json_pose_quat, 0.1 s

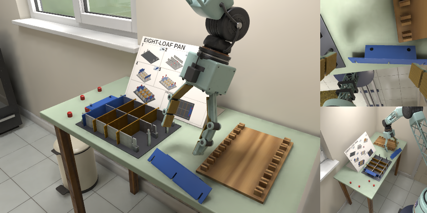R 639 -444 100, -34 15 -93, -35 -94 -2, 150. Base. Camera 106 -791 542, 69 55 -47, 62 -78 -1
{"arm": {"position": [0.639, -0.444, 0.100], "rotation": [0.043, -0.967, 0.171, 0.186], "gripper": 0.150}, "base": [0.000, 0.000, 0.000]}

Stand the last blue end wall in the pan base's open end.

{"arm": {"position": [0.637, -0.474, 0.077], "rotation": [0.017, -0.979, 0.119, 0.167]}}
